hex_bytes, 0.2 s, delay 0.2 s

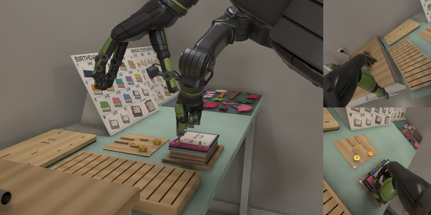R 56 288 874, -7 98 -17, 3 17 98, 4, tips 18 32 107, 19 58 108, 7 45 65, -10 41 58, -22 41 52. L -37 91 559, 0 100 0, 96 0 -29, 96, tips 15 12 123, 21 -106 124, 4 -106 125, -13 -107 122, -28 -104 102. Base. Camera 331, 0 23 97, 100 -2 0

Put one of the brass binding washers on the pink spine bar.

7F880583A800800800FFF8008008008008008008008008008008008008008008007F87FF802800800800000800800800800800800800800800800800800800800800800800800
